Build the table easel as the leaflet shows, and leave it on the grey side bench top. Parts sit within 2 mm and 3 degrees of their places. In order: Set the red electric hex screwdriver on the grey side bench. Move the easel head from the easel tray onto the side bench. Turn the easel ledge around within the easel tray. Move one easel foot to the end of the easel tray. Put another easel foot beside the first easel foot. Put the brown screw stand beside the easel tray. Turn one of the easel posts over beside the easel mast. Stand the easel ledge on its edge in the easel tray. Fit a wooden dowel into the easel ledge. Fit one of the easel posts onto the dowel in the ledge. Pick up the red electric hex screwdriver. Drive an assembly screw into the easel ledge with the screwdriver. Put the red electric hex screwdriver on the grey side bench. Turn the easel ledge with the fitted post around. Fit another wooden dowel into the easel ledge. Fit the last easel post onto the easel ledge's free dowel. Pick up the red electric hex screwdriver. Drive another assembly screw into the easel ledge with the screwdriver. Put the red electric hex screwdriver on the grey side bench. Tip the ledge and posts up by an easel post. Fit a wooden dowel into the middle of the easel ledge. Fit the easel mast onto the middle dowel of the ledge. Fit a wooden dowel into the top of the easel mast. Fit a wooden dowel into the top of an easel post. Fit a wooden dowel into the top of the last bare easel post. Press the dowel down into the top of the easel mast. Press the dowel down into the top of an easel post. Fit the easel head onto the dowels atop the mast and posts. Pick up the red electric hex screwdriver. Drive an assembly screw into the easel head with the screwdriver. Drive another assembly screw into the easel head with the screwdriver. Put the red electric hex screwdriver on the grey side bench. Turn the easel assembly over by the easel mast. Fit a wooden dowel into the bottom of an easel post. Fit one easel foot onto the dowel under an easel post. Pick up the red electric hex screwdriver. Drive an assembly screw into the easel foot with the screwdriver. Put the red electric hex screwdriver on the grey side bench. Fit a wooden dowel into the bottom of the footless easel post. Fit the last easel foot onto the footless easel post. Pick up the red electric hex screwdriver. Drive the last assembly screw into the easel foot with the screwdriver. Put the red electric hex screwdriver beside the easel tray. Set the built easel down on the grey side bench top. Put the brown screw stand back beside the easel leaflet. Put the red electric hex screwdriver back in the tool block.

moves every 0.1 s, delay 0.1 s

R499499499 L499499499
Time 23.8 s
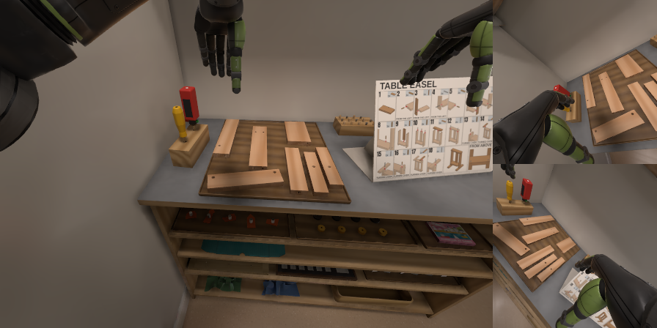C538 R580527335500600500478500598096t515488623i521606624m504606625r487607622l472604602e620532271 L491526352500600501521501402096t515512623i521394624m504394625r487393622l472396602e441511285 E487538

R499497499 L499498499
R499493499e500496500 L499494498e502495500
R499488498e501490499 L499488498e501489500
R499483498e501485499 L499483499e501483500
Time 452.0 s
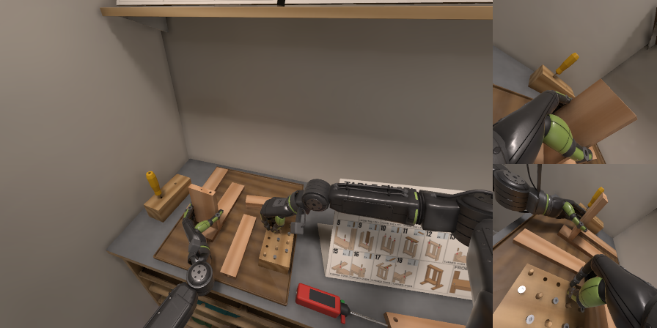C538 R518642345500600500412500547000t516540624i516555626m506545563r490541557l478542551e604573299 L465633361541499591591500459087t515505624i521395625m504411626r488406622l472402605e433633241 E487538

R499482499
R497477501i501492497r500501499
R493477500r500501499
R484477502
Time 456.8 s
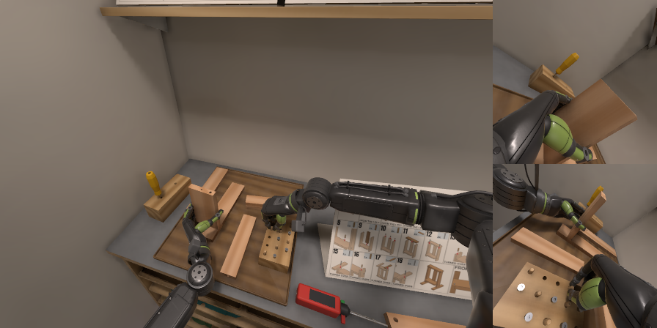C538 R519642346500600500412500547000t515537624i516555625m506544569r490540561l479539556e604573299 L465633361541499591591500459087t515505624i521395625m504411626r488407622l471403606e433633241 E487538

Rt501503499i501496499m500500501r500500501l500500501
Rt500499500i500501500
Rt500497500i500503500
Rt500496500i500504500
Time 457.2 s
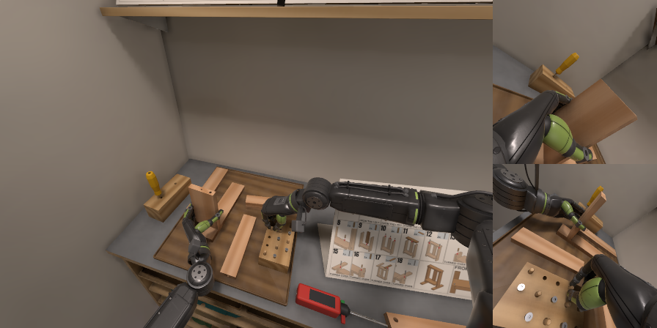C538 R519642346500600500412500547000t515536624i516556626m506544569r490540561l479539556e604573299 L465633361541499591591500459087t515505624i521395625m504411626r488407622l471403606e433633241 E487538

hold
Rt500499500i499503500m500500502r500500501l500500501
Rr500500502l500500502
Rm500500502r500500502
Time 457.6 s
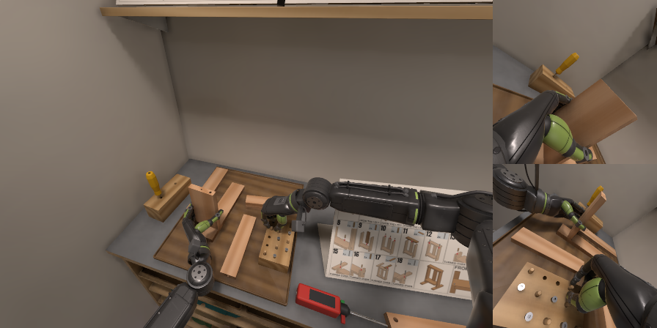C538 R519642346500600500412500547004t515533624i516560626m507544570r490540562l479539557e604573299 L465633361541499591591500459087t515505624i521395625m504411626r488407622l471403606e433633241 E487538

Rm500500502r500500502l500500502
Ri500501500m500500502r500500502
Rm500500502r500500502
hold
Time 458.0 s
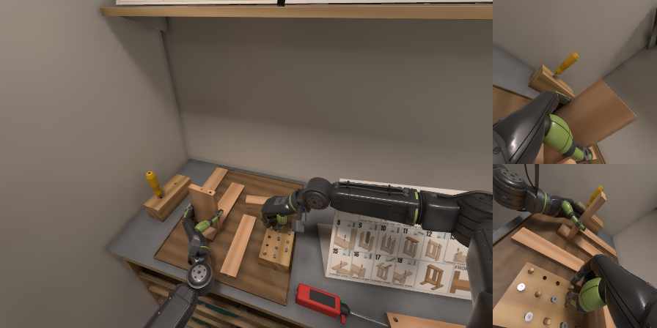C538 R519642346500600500412500547005t515533624i516561626m507544573r490540565l478539559e604573299 L465633361541499591591500459087t515505624i521395625m504411626r488407622l471403606e433633241 E487538

hold
R500500498
R500501498
Rm500500501
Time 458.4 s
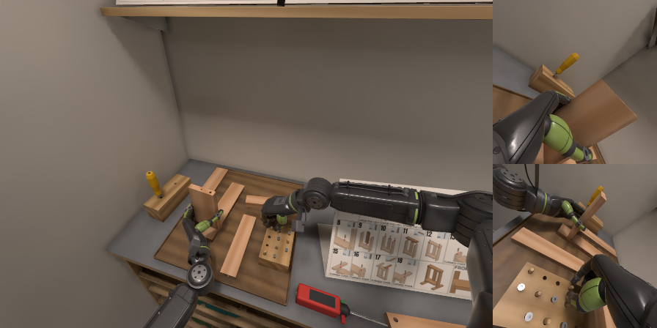C538 R519642346500600500412500547005t515533624i516562626m507544574r490540566l478539559e604574299 L465633361541499591591500459087t515505624i521395625m504411626r488407622l471403606e433633241 E487538

hold
Rt500504501i500494500
hold
Rt501505500i501493499
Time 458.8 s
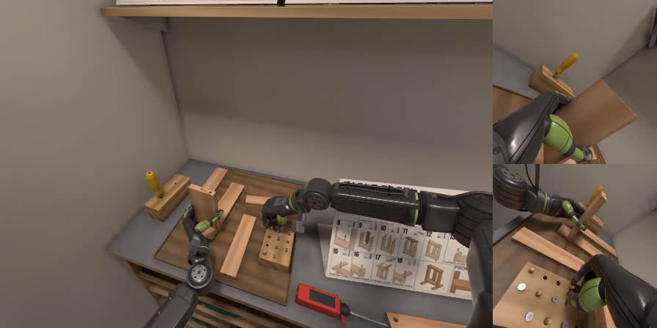C538 R519642346500600500412499547002t515535625i515560626m507544574r490540566l478539559e604574299 L465633361541499591591500459087t515505624i521395625m504411626r488407622l471403606e433633241 E487538

Rt500506500i501491499
Rt500506500
Rt500503499i501494498
Rt501507497i502490496m500500498r500501499l501500499 Lt501448497r500509501l500503501
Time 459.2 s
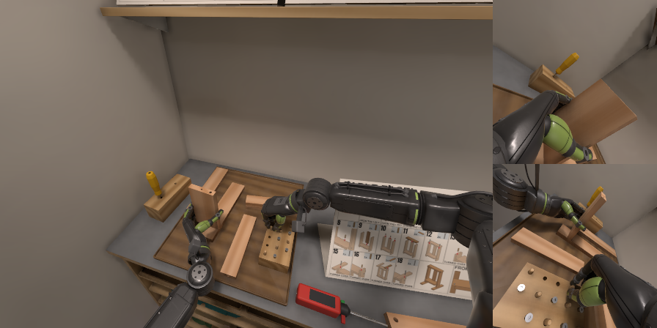C538 R519642346500600500412499547000t515539625i516557627m507544574r490540566l478539559e604574299 L465633361541499591591500459087t515505624i521395625m504411626r488407622l471403606e433633241 E487538

Rt502512494i503487494m500500497r500500497l501500497
Rt502516494i502488495m500500497
Rm500500497r500500497l500500498
Rt502513496m500500497r500500497l500500498
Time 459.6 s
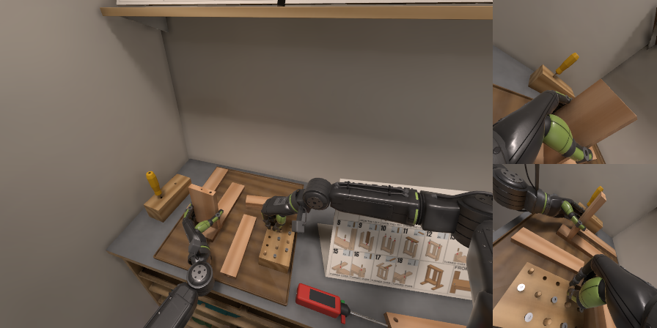C538 R519642346500600500412500547000t515539624i516556626m507544571r490540563l479540556e604574299 L465633361541499591591500459087t515505624i521396625m504411626r488407623l471403606e433633241 E487538

Ri502486495m500500497r500500497l500501498
hold
Rm500500497r500501497l500501498
hold
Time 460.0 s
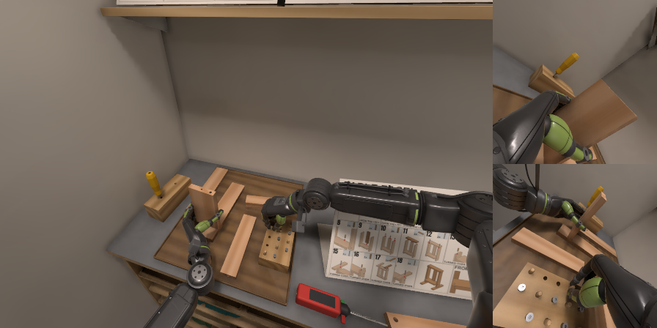C538 R519642346500600500412499547000t515539624i516556626m507544567r490540559l479541554e604574299 L465633361541499591591500459087t515505624i521396625m504411626r488407623l471403606e433633241 E487538

R501500499m500500497r500501498l500501498
R501499499
R500499499t503513495m500500497r499501498l500501498
hold
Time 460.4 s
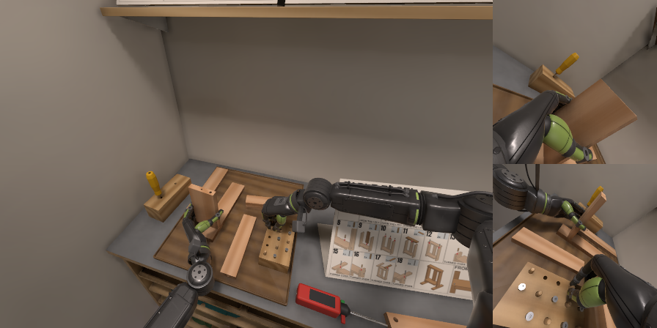C538 R519642346500600500412500547000t515539624i516556626m507544564r490541557l478542551e604573299 L465633361541499591591500459087t515505624i521396625m504411626r488407623l471403606e433633241 E487538

hold
Rm500501499r500502500
hold
hold
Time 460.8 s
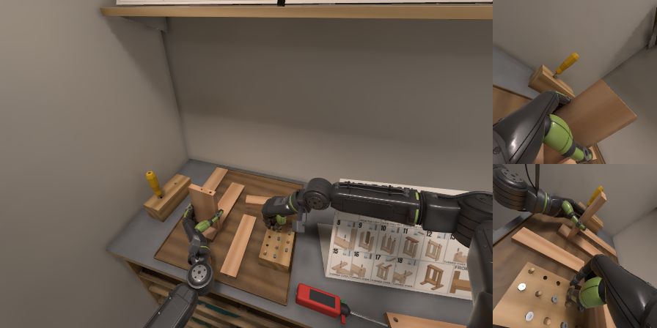C538 R519642346500600500412500547000t515539624i516556626m507545562r490543556l478542551e604573299 L465633361541499591591500459087t515505624i521396625m504411626r488407623l471403606e433633241 E487538

R500496499
R500493499
R499491499
R499490499
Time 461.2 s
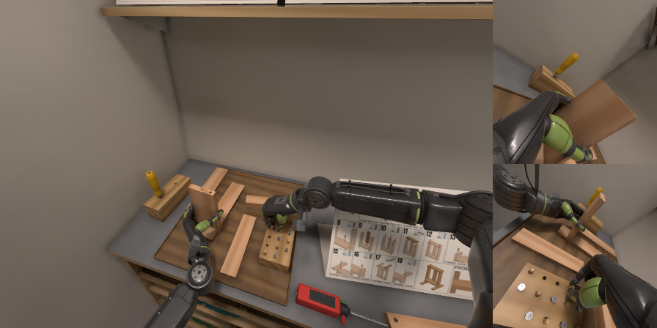C538 R519640346500600500412500547000t515539624i516556626m507545562r490543556l478542551e605573298 L465633361541499591591500459087t515505624i521396625m504411626r488407623l471403606e433633241 E487538

R499485499
R498480500
R491479501
R482480502
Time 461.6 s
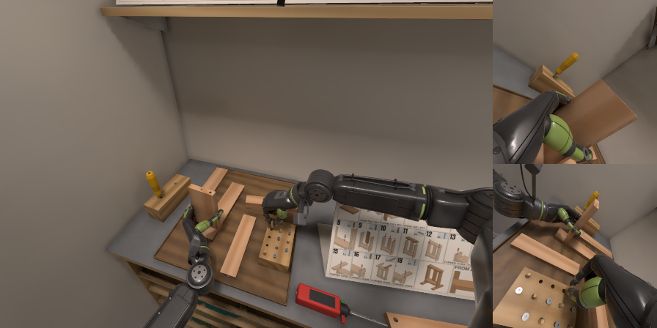C538 R518633347500600500412500547000t515539624i516556626m507545562r490543556l478542551e604571299 L465633361541499591591500459087t515505624i521396625m504411626r488407623l471403606e433633241 E487538

R473478503
R466474505e478491520
R461471506
R459469506
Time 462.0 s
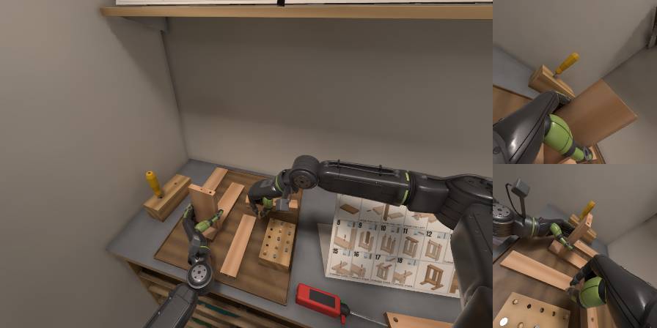C538 R504623349500600500411500547000t515539624i516556626m507545562r490543556l478542551e595567307 L465633361541499591591500459087t515505624i521396625m504411626r488407623l471403606e433633241 E487538

R459469506
R459468506501500500500
R459469506
R460470506
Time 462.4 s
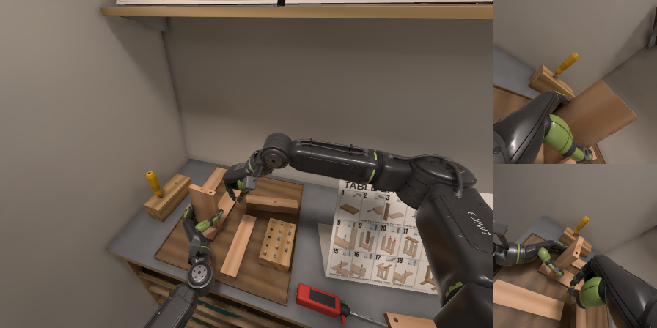C538 R487609352500600500411500547000t515539624i516556626m507545562r490543556l478542551e580563316 L465633361541499591591500459087t515505624i521396625m504411626r488407623l471403606e433633241 E487538

R465474505e467485512
R472478503
R480483502
R485488502
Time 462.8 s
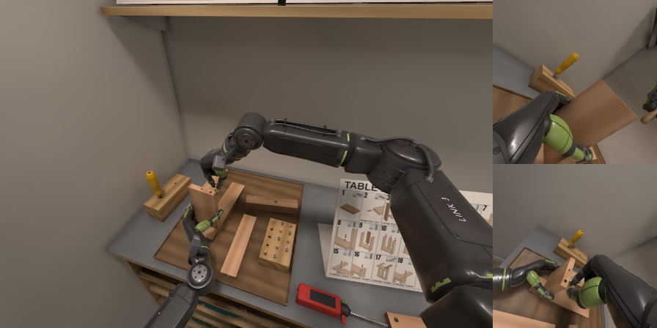C538 R474600354501600500411500546000t515539624i516556626m507545562r490543556l478542551e568558320 L466633361541499591591500459086t515505624i521396625m504411626r488407623l471403606e434633241 E487538

R491492501
R494494500
hold
hold
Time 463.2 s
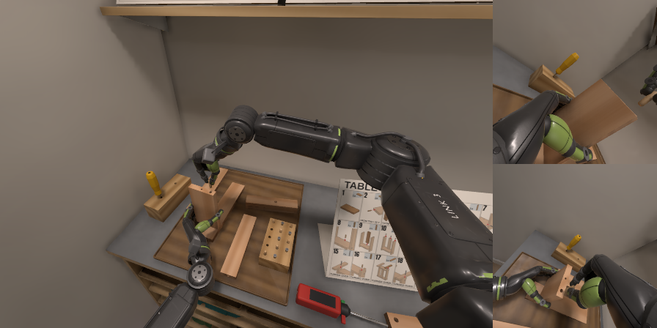C538 R471598355501600501411500546000t515539624i516556626m507545562r490543556l478542551e565557321 L465633361541499591591500459086t515505624i521396625m504411626r488407623l471403606e434633241 E487538

Li500528504m500513499r501508500l499503502
hold
hold
hold
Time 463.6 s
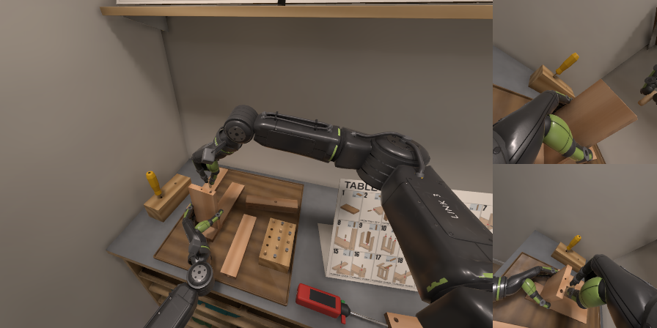C538 R471598355500600501411500546000t515539624i516556626m507545562r490543556l478542551e565557321 L465633361541499591591501459087t515505624i521396625m504411626r488407623l471403606e434633241 E487538

hold
hold
hold
R500501498
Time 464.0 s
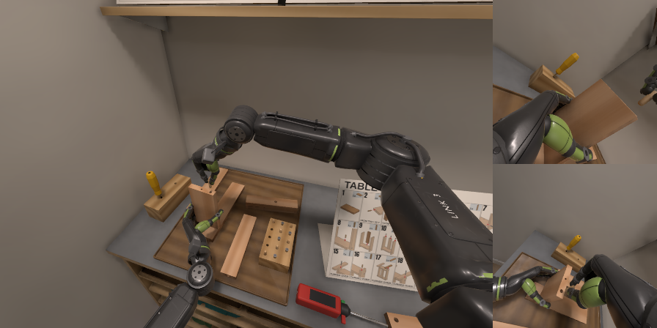C538 R471598355500600501411500546000t515539624i516556626m507545562r490543556l478542551e565557321 L465633361541499591591500459087t515505624i521396625m504411626r488407623l471403606e434633241 E487538

R500503498 Lt500448497r500508500l500505502
R500504497
R499504497
R499504497
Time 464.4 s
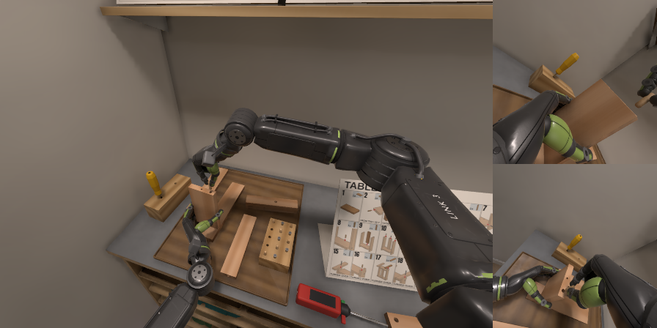C538 R471600354500600501411500547000t515539624i516556626m507545562r490543556l478542551e566558321 L465633361541499591591501459087t515505624i521396625m504411626r488407623l471403606e434633241 E487538

R500504498 Ll500503501
R500503498
R500502498
R500502499
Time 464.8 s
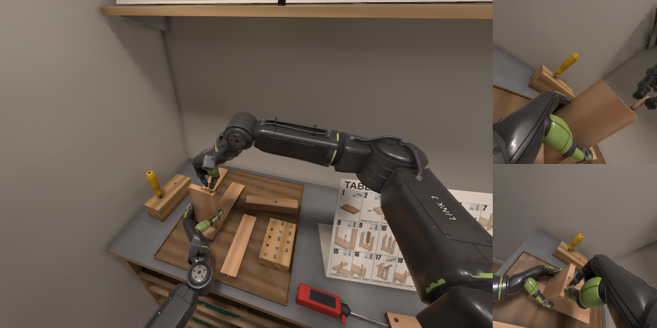C538 R471601354500600501411500546000t515539624i516556626m507545562r490543556l478542551e566558320 L465633361541499591591500459086t515505624i521396625m504412627r488407622l471404606e434633241 E487538

R500502499
R500502499
R500502499
R500502499
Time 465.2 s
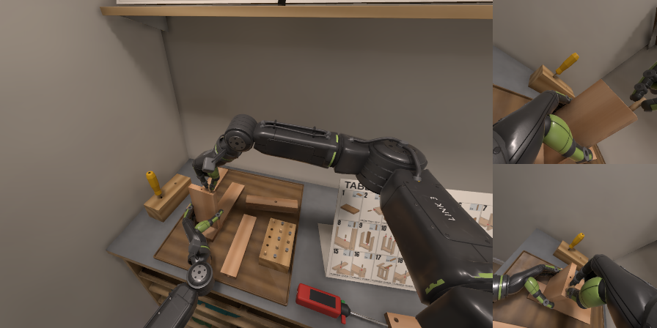C538 R471603354500600501411500546000t516538624i516555626m507545562r490543556l478542551e566559321 L465633361541499591591500459086t515505624i521396625m504412627r488407622l471404606e434633241 E487538

R500498499 L500499499500500500500
hold
hold
hold
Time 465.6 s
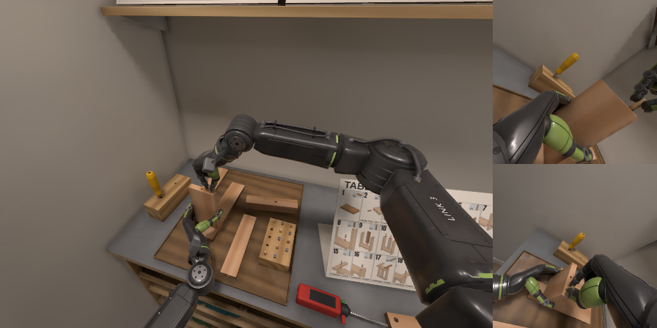C538 R471603354500600501411500546000t516538624i516555626m507545562r490543556l478542551e566559320 L465633361541499591591500459086t515505624i521396625m504412627r488407622l471404606e434633241 E487538

hold
hold
R500499499t500513496i502487495
Rt502525490i505477489m500500502r500499501l501499501
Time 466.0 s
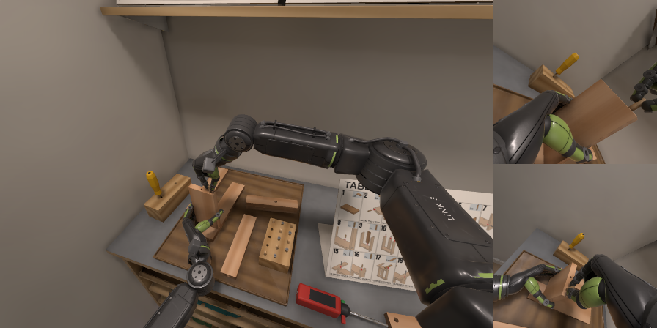C538 R471603354500600501411500546000t516538624i516555626m507545562r490543556l478542551e566559320 L465633361541499591591500459086t515505624i521396625m504412627r488407622l471404606e434633241 E487538

R500500499t503529487i506473486m500500501
Rt503530486i506473486r500500499
Rt502523490i504479490r500500499
Rt500508498i501493498
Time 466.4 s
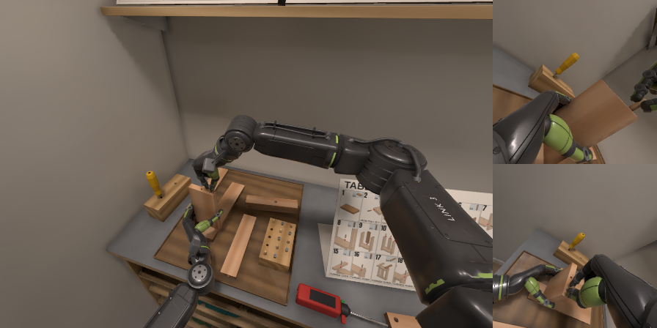C538 R471603354500600501411500546000t516538624i516554626m507545563r490543556l479541551e566559321 L465633361541499591591500459086t515505624i521396625m504412627r488407622l471404606e434633241 E487538

Rt500499500i500501500r500500501
Rt500497500i499503500
Rt500495500i499505500
Rt500493499i499508499m500499505r500498503l500499502
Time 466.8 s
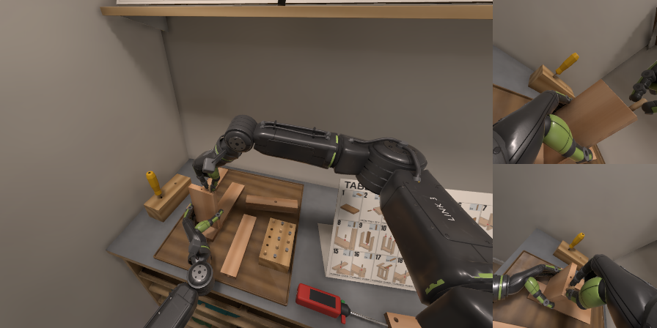C538 R471603354500600501411500547002t516535625i516558626m507545563r490543557l479541552e566559321 L465633361541499591591500459086t515505624i521396625m504412627r488407622l471404606e434633241 E487538

Rt499495500m500500505r500498504l500498505
Ri500503500m500499507r500499503
R500498499r500500502
R500494499t500501500m499499504r500500502l500500502
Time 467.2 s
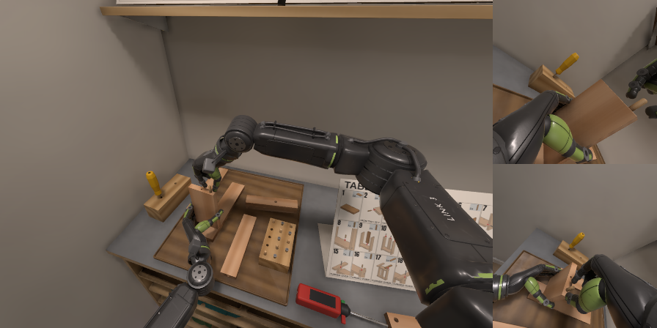C538 R471603354500600501411500546009t515530625i515564625m507544571r490541561l478539556e566559320 L465633361541499591591500459086t515505624i521396625m504412627r488407622l471404606e434633241 E487538

R500489499t500501500m499500502r500500502
R500484498m500500502r500500502l501500502
R500483498r500500502
R499488499m500500501r500500502l500500502
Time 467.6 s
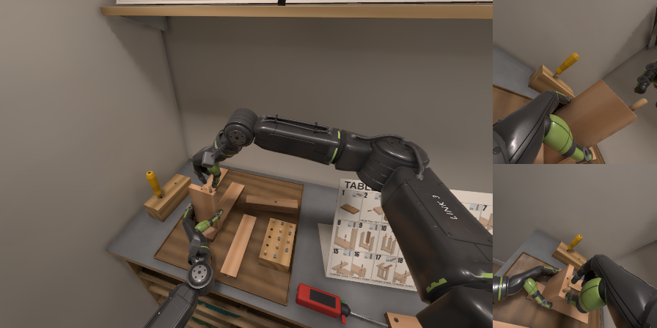C538 R471597354500600501411500546008t515530625i516564626m507543574r490541564l479539558e566557321 L465633361541499591591500459086t515505624i521396625m504412627r488407622l471404606e434633241 E487538

Rr500500502l500500501
R500499499
hold
hold
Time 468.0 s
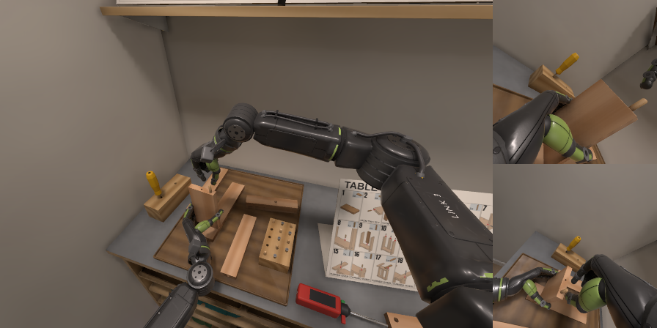C538 R471596354500600501411500546008t515530625i516564626m506543574r490541566l479539559e565556321 L465633361541499591591500459086t515505624i521396625m504412627r488407622l471404606e434633241 E487538

hold
hold
Rt501500500i499502500
Rt520509499i499511501m500500509r500499503
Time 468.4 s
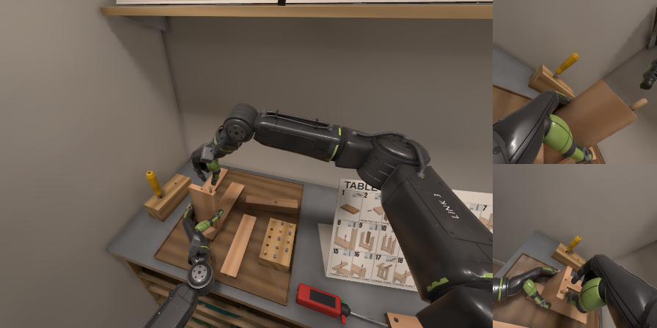C538 R471596354500600501411500546008t515530625i515564626m506543574r490541566l479539559e565556321 L465633361541499591591500459086t515505624i521396625m504412627r488407622l471404606e434633241 E487538

Rt542526489i501544496m498517538r499500521l500499509
Rt547543473i505563483m496565549r495532550l495512534
Rt527553460i511560472m496598522r493585540l485552542
Rt496550459i509531481m501588486r493600504l480579516
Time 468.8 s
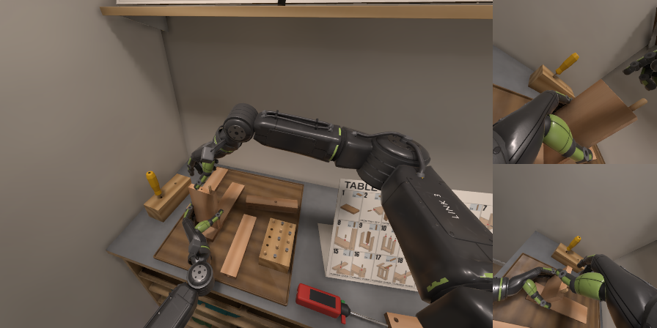C538 R471597354500600501411500546029t569573599i520628611m502607627r485576619l473555598e565556321 L465633361541499591591500459086t515505624i521396625m504412627r488407622l471404606e434633241 E487538

Rt490530475i506511491m502545476l487566489
Rt495511489i502503497m502509493r500516490l495526487
Rt499499502i500474515m500485511l499508493
Rt499487514i497424510m500434521r503461519l501491507
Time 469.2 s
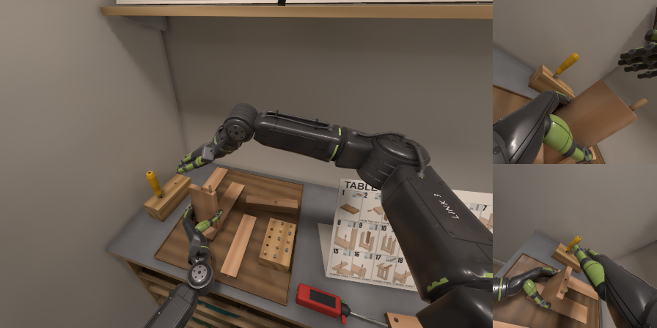C538 R471596354500600501411500546022t560601575i526633607m504645611r483637605l459618590e565556321 L465633361541499591591500459086t515505624i521396625m504412627r488407622l471404606e434633241 E487538

Rt491476522i495408473m501399487r506415502l509448513
Rt480468523i495439448m501416445r507409458l517421486
Rt478477513m501461445r504445442l515438458
Rt485489505r502488457l512476458
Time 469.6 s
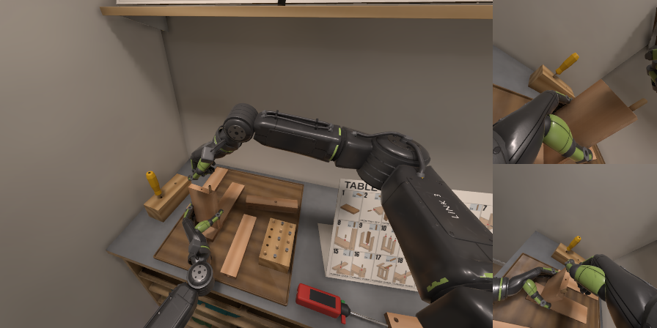C538 R471596354500600501411500546000t541571601i520542570m505539574r490537575l475539578e565556321 L465633361541499591591500459086t515505624i521396625m504412627r488407622l471404606e434633241 E487538

Rt495496501i500500494m500500493
Rt499497500i500500496m500501495r500501494l501500494
Rm500501496l499501496
Rl500501497
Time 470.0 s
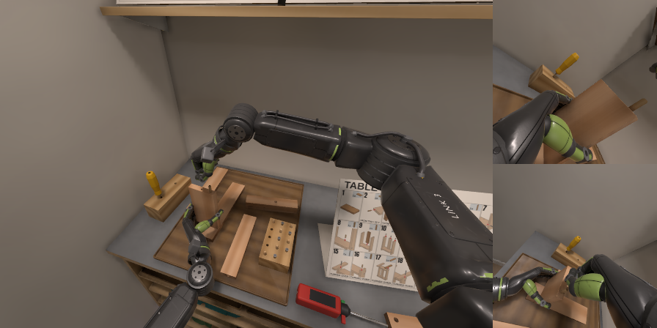C538 R471596354500600501411500546000t535566602i520542564m505540565r490538559l478537557e565556321 L465633361541498591591500459086t515505624i522396625m504411627r488407622l471404606e434633241 E487538

hold
Rt499500500l501500499
R501503497l500500499
R502510494500501501500
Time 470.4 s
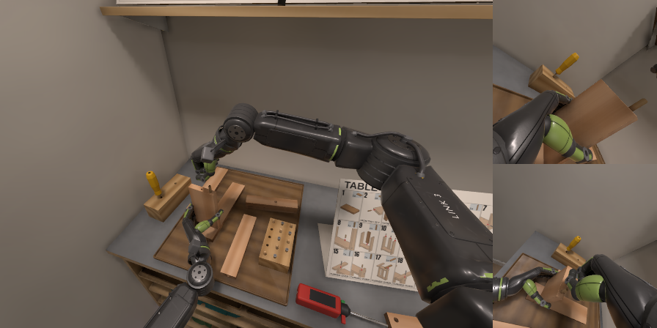C538 R471597354500600501411500546000t535565602i520542564m505540564r490538558l478538555e566557321 L465633361541498591591500459086t515505624i522396625m504411627r488407622l471404606e434633241 E487538

R503515492
R503517491 Li499527504r501509500l501503501
R502517493
R501514495
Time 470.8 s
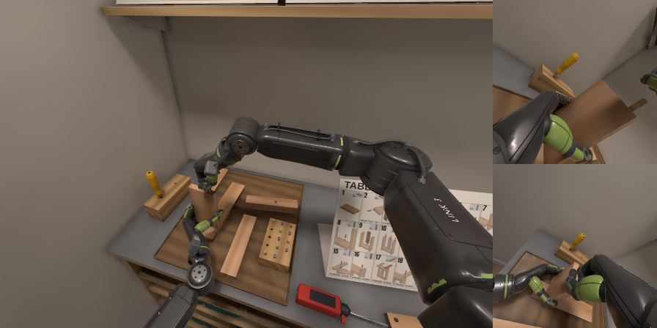C538 R472605351500600501412499547000t535565602i520542564m505540564r490538558l478538555e568561320 L465633361541498591591500459086t515505624i521396625m504411627r488407622l472404606e433633241 E487538

R500510497
R500506498
hold
R500500499
